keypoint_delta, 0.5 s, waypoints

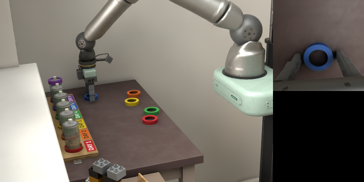R -219 645 1669, 0 100 0, 27 0 -96, 69. Camera 659, -2 36 93, 100 5 0

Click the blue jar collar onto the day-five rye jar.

R499478498507499477493499524
